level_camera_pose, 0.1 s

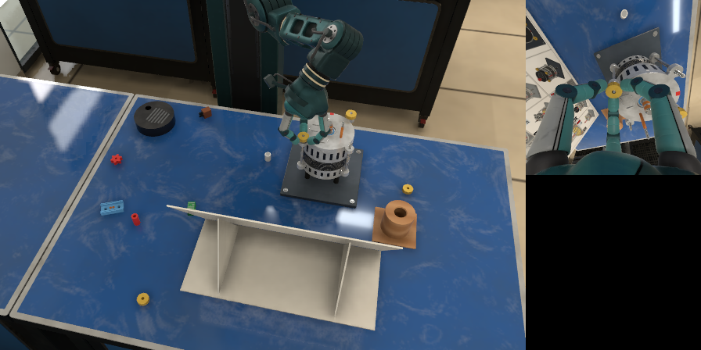R 84 803 761, 0 100 0, 89 0 46, 23, tips 0 -20 152, 18 10 152, -16 9 151. Base. Camera 981, -1 78 63, 100 1 0
R521701440500600500589500546023t500500500i500500500m500500500 B500500500

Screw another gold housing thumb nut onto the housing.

R521701440500600500565500576023i500499500m500501500
